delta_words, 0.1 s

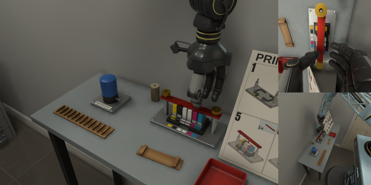R 161 419 582, 0 100 0, 58 0 81, 28, tips 0 -27 176, 30 25 178, 0 25 178, -30 25 178. Camera 536, -3 56 83, 100 6 0

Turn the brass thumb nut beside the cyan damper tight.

R left 14 down 4 near 25 tipaway 0 open 1t500500500i500500501m500500500r500500500
